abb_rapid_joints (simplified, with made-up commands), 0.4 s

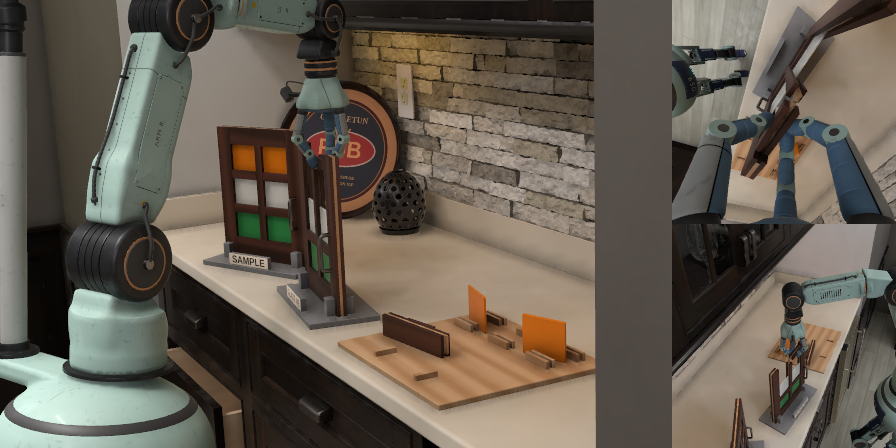R joints -1 10 83 0 80 33, 468 8 288, 0 0 -100, 85 -53 0, 12, tips 0 -21 147, 7 8 143, -6 7 143. Torso joints 283. Base. Camera -1045 -1320 615, 74 64 -22, 65 -76 -5
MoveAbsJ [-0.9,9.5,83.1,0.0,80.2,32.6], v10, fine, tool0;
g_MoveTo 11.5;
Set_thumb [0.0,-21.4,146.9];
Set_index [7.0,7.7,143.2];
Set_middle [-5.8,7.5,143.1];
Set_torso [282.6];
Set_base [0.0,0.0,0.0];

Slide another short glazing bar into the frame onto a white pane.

MoveAbsJ [-1.0,9.6,84.2,-0.1,79.0,32.6], v20, fine, tool0;
g_MoveTo 0.0;
Set_thumb [0.0,-0.4,135.9];
Set_index [5.3,-5.8,139.2];
Set_middle [-3.7,-9.0,138.2];
Set_base [0.1,-0.2,0.0];
